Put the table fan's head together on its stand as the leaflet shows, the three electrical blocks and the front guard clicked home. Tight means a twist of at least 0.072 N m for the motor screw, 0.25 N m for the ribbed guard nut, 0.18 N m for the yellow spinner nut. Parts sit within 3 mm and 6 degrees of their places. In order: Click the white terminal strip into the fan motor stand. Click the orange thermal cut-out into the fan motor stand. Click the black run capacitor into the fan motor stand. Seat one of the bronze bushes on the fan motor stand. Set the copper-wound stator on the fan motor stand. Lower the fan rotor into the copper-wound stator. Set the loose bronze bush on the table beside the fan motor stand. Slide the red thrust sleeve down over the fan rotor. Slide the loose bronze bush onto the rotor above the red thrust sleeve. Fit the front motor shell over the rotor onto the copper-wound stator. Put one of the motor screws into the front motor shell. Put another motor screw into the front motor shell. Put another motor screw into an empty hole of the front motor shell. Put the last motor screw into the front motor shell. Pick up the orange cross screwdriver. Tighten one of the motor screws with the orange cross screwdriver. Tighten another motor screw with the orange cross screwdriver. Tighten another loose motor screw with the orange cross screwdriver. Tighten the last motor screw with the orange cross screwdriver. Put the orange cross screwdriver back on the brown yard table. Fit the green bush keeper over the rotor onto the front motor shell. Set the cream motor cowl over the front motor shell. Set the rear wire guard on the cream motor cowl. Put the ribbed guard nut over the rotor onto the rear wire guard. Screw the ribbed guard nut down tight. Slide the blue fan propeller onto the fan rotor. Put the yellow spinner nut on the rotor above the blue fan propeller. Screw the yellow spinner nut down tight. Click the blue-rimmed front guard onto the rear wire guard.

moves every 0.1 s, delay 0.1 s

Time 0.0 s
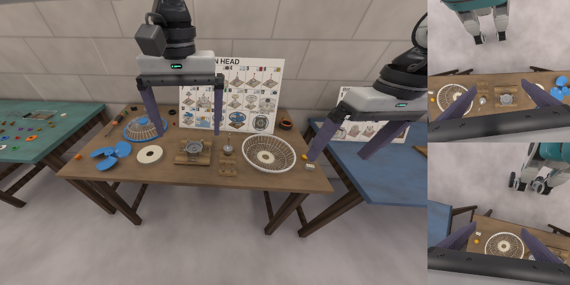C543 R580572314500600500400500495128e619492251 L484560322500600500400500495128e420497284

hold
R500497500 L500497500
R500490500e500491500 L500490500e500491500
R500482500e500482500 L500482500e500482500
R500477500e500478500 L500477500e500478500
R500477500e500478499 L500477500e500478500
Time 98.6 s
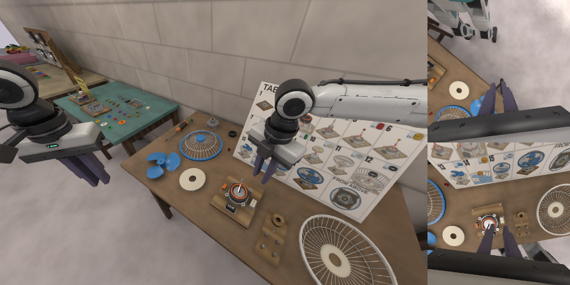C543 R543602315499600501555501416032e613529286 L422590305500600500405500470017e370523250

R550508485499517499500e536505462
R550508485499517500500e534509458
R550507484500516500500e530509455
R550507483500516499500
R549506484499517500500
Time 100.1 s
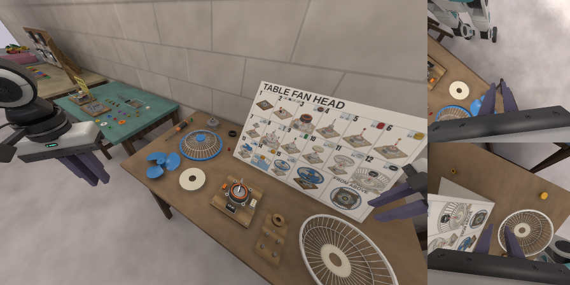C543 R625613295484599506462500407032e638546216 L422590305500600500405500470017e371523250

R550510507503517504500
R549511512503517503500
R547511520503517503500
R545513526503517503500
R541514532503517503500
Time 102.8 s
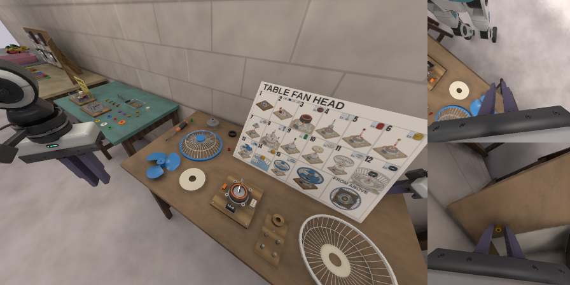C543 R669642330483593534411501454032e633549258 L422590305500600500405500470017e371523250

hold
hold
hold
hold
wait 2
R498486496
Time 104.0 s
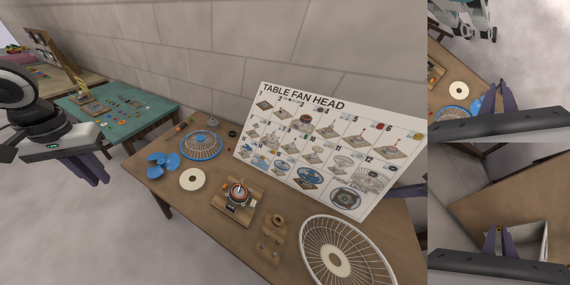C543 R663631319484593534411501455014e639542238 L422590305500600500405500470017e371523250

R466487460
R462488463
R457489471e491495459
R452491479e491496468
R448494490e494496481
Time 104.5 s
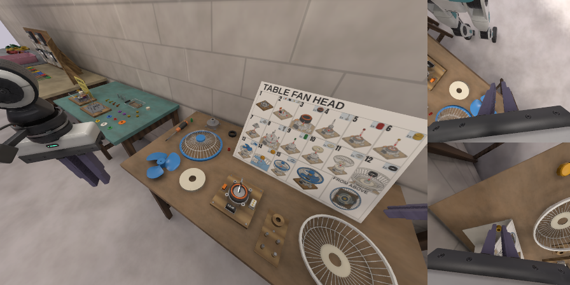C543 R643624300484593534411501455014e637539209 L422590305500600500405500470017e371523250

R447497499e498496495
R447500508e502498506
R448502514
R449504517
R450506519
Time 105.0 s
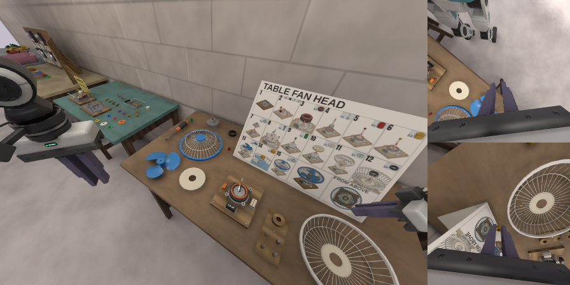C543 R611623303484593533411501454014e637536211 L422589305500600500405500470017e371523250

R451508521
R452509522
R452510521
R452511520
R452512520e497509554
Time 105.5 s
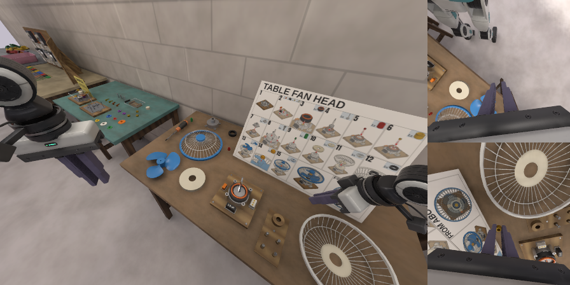C543 R585628314483593533411500454014e639541235 L422589305500600500405500470017e371523250

R453513519e491508555
R458517517
R464523514
R478522508
R491517503
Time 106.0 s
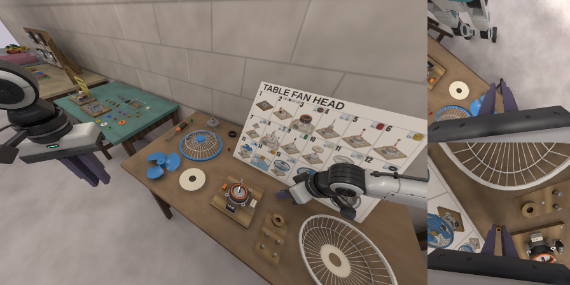C543 R564639322483593533411500454014e633548260 L422590305500600500405500470017e371523250

R499511500
R500506500
R500503500
hold
hold
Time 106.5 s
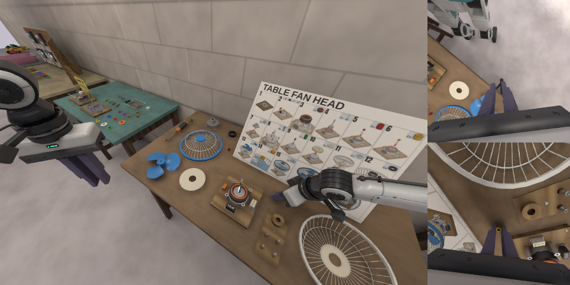C543 R564642322483593533411500454014e632549261 L422590305500600500405500470017e371523250

R501500500500500500514
hold
hold
hold
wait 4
R502487496
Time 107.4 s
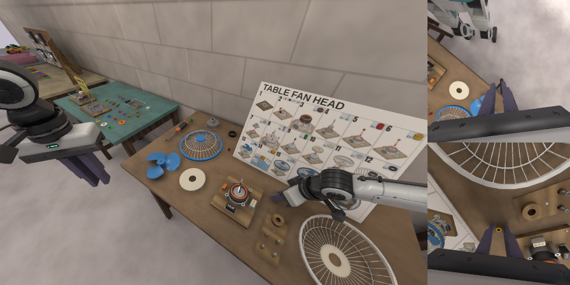C543 R564643322483593533411500454028e632549261 L422590305500600500405500470017e371523250

R504474491499501500500
R506464489495503498500
R508459489491506496500
R508455491490507495500
R507454492489507496500
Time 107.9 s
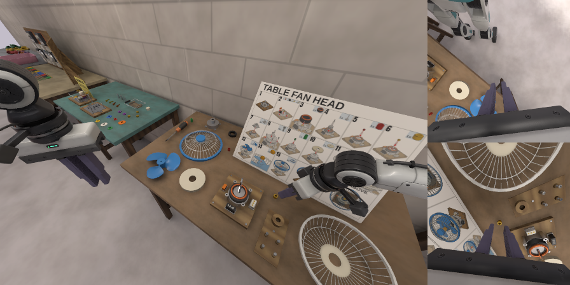C543 R567623317490596525408500461028e634543257 L422590305500600500405500470017e371523250

R507454493489507496500e496484510 Le500501500
R507454493489507496500
R507454494489507496500
R506455494489506497500
R505462495491505498500
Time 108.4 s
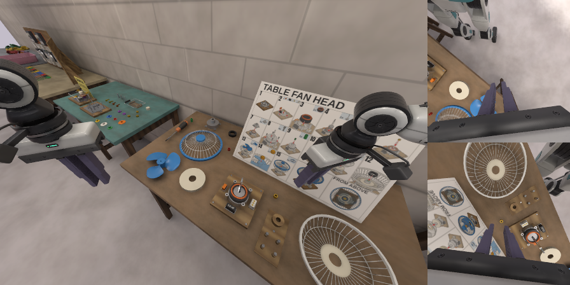C543 R571600314498600508404500472028e632537261 L422590305500600500405500470017e371523250

R504471496493504498500
R502485498496503499500
hold
R500500500
hold
hold
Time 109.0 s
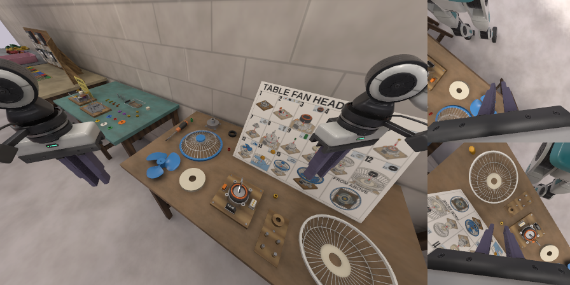C543 R572590312500600500403500478028e630533265 L422590305500600500405500470017e371523250

B500500497
B500500493
B500500488
B500500483
B500500477
B500500472
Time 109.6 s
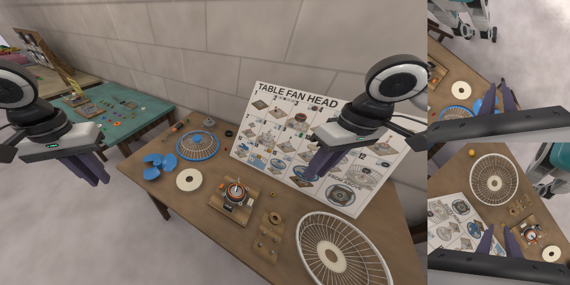C543 R572590312500600500403500478028e630533265 L422590305500600500405500470017e371523250

R501500500 L501500500 B500500468
B500500464
B500500459
B500500454
L500500501 B500500450
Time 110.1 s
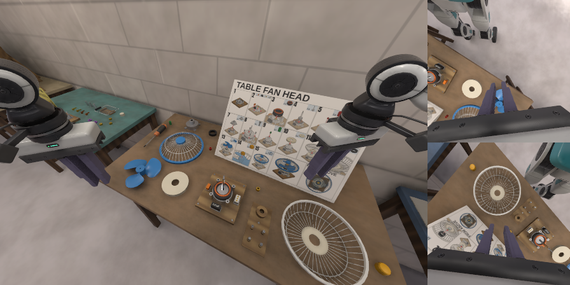C543 R573590312500600500403500478028e631533263 L423590305500600500405500470017e371523253

R500500499 B500500446
B500500442
B500500438
R501500500 B500500434
L501500500 B500500431
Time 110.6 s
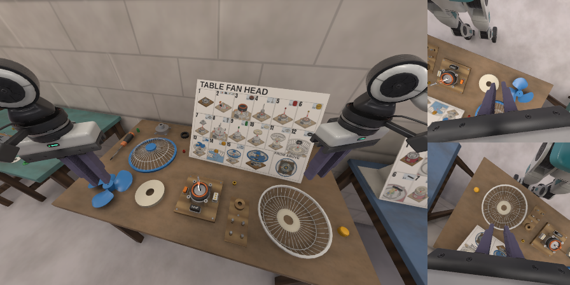C543 R572590312500600500403500478028e630533265 L423590305500600500404500470017e371523251

B500500429
B500500426
B500500424
B500500421
B500500419
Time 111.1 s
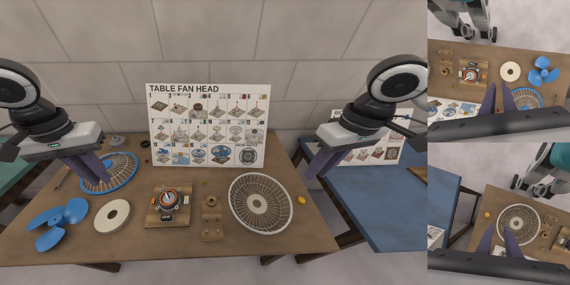C543 R573590312500600500403500478028e631533265 L423590305500600500405500470017e371523251

B500500418
B500500417
B500500415
B500500414
B500500414
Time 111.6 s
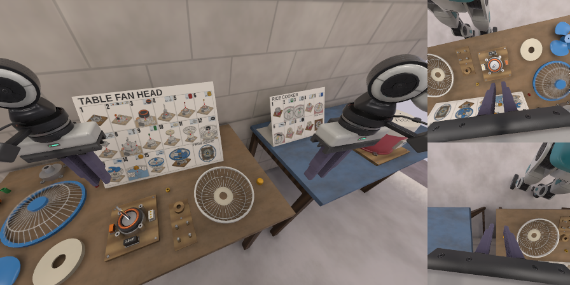C543 R573590312500600500403500478028e631533265 L423590305500600500405500470017e371523251

B500500414
B500500414
B500500415
B500500416
B500500417
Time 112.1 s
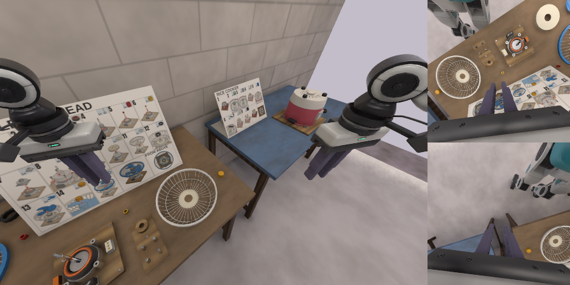C543 R573590312500600500403500478028e631533265 L423590305500600500405500470017e371523251

B500500418
B500500420
B500500422
B500500424
B500500426
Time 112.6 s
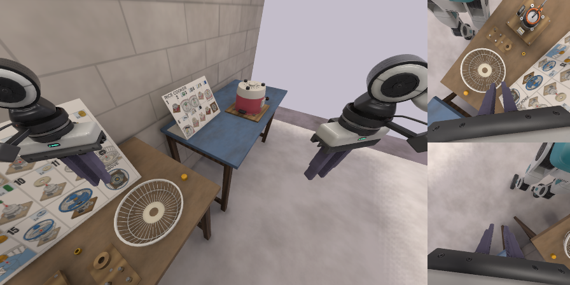C543 R573590312500600500403500478028e631533265 L423590305500600500405500470017e371523251

B500500429
B500500432
B500500436
B500500439
B500500443
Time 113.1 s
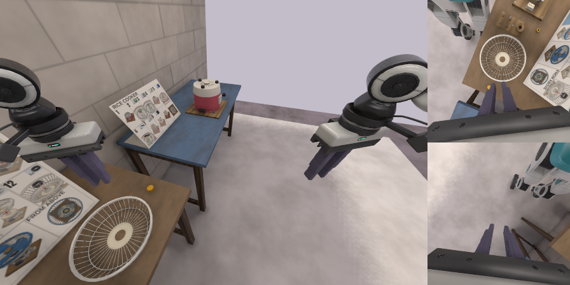C543 R573590312500600500403500478028e631533265 L423590305500600500405500470017e371523251

B500500447
B500500451
L499500500 B500500455
R499500500 B500500459
B500500464
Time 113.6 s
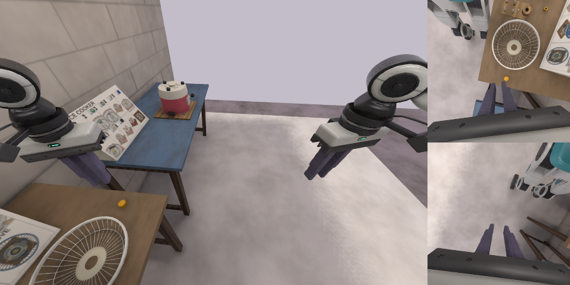C543 R573590312500600500403500478028e631533265 L423590305500600500404500470017e371523251

B500500469
L500500499 B500500474
B500500479
B500500484
R499500501 L499500500 B500500489
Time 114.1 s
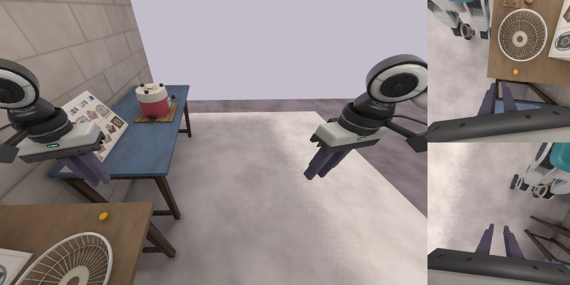C543 R572590312500600500403500478028e630533265 L423590305500600500405500470017e371523251

B500500494
B498500498
B492500500
B482500500
B471500500
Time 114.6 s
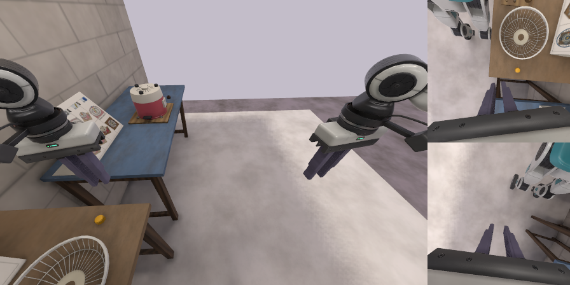C543 R572590312500600500403500478028e630533265 L422590305500600500405500470017e371523250

B461500500
B453500501
B447500501
B441500501
B437500500
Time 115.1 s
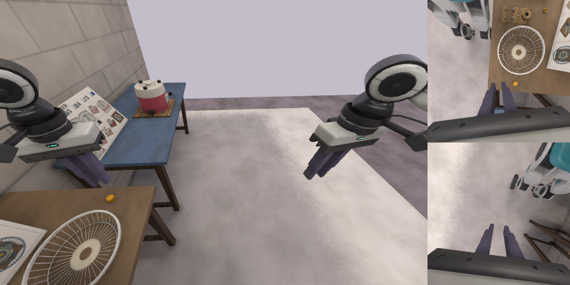C543 R572590312500600500403500478028e630533265 L422590305500600500405500470017e371523250

B434500501
B433500501
B433500501
B435500500
B438500501
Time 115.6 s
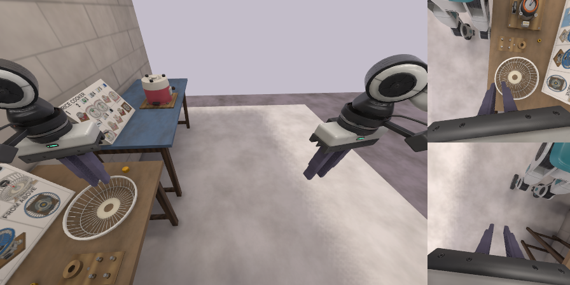C543 R572590312500600500403500478028e630533265 L422590305500600500405500470017e371523250

B444500501
B450500501
B458500500
B466500500
B476500500
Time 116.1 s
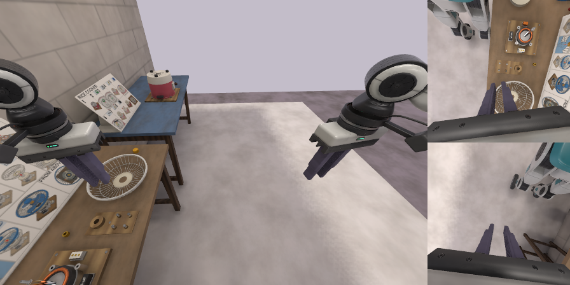C543 R572590312500600500403500478028e630533264 L422590305500600500405500470017e371523249

B486500500
B495500502
B500500510
B501500523
L499500499 B500500537
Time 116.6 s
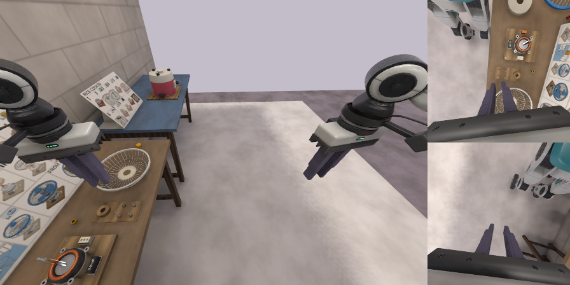C543 R572590312500600500403500478028e629533267 L422590305500600500405500470017e370523249

R499499500 B500500550
B500500560
R499500501 B499500567
L499500500 B499500571
B500500572
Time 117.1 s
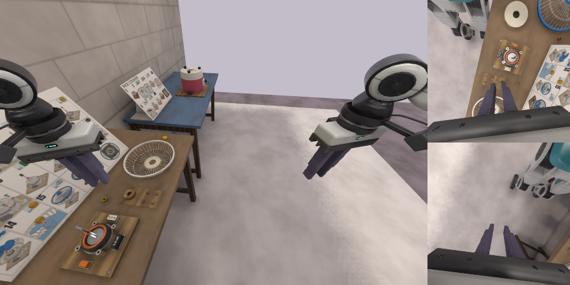C543 R572590312500600500403500478028e630533265 L422590305500600500405500470017e370523250

B500500571
B500500566
B500500558
B500500548
L501500500 B500500536
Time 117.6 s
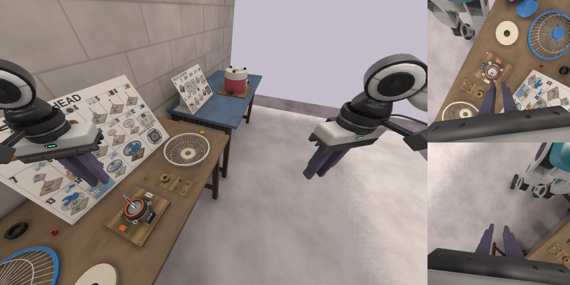C543 R572590312500600500403500478028e630533266 L422590305500600500405500470017e370524250

B500500522
R501500499 L501500500
R502500499500500500500 L501500501
L501500501
hold
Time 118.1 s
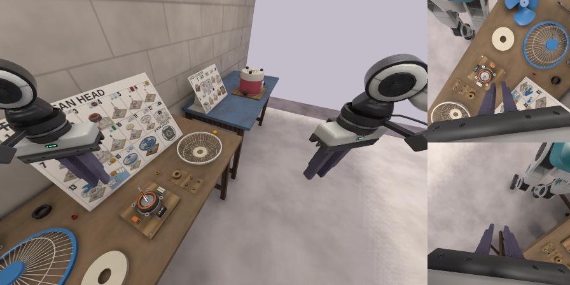C543 R572590312500600500403500478028e630533265 L422590305500600500405500470017e370523250

R499500500
hold
hold
L498501500500500500508
L488509499500502500500
L476518497500504500500
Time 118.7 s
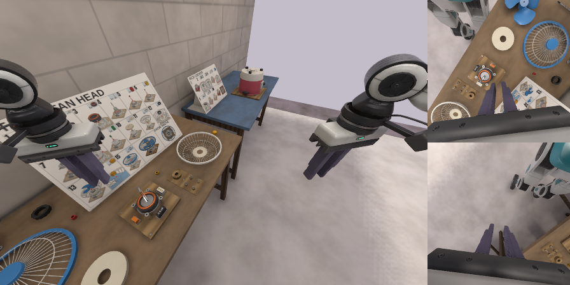C543 R572590312500600500403500478028e630533265 L421590305500600500404500471017e370524250

L466524496500506500500
L460528495500508500500
L458530495500508500500
L458530496500507500500
L458530496500508501500
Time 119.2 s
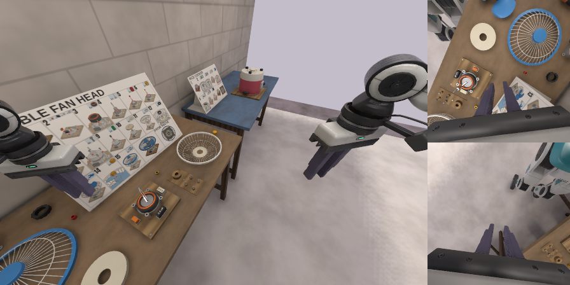C543 R572590312500600500403500478028e630533265 L402605302501600500401501483025e365533238

L457530495500508501500
L458530495501508501500
L459531496501507501500
L463532496500507501500
L469533497500507500500
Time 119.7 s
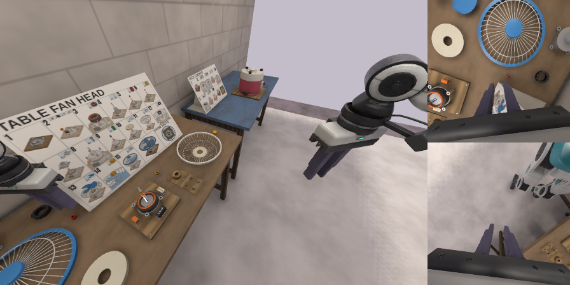C543 R572590312500600500403500478028e630533265 L379622300500600500400500497025e364539228

L479530498500505500500
L490524499500504501500
L497513500
hold
hold
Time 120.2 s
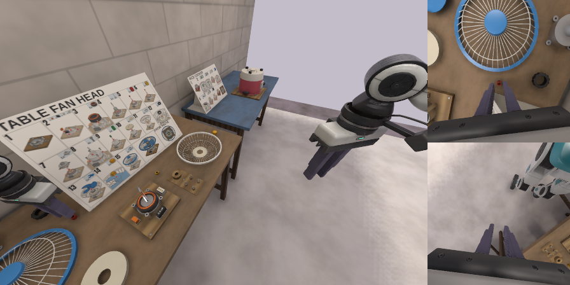C543 R572590312500600500403500478028e630533265 L371634298500600499400500505025e364540229

hold
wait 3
L500510502
L499520503
L499521502
L500515501501500500500
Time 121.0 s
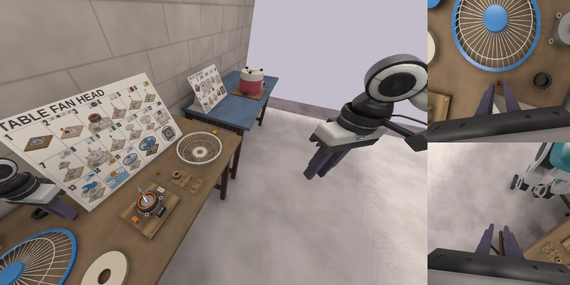C543 R572590312500600500403500478028e630533265 L371638299500600499400500505025e364541231

L500508499
hold
hold
L500500500500500500475
hold
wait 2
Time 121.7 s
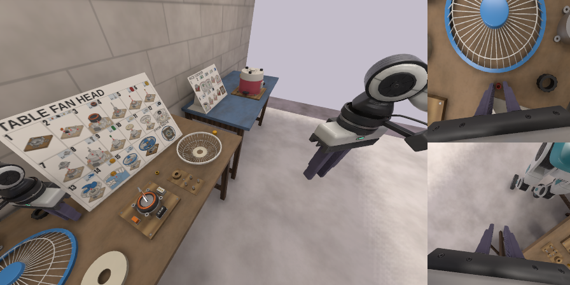C543 R572590312500600500403500478028e630533265 L371642299500600500400500505025e364541232

hold
hold
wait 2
L503485501500503500500
L508470502500507500500
L517462502500510500500
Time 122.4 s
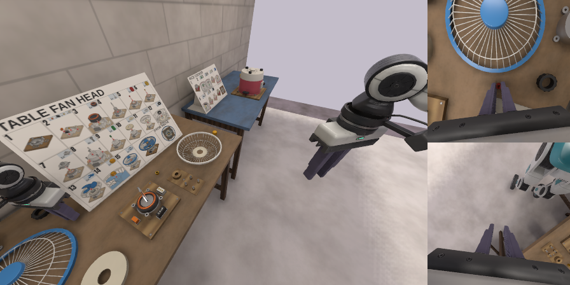C543 R572590312500600500403500478028e630533265 L372640299500600500400500507013e364541231

L526460503499513500500
L533461505499515500500
L538465506499515499500
L542469506500515499500
L544473506500515500500
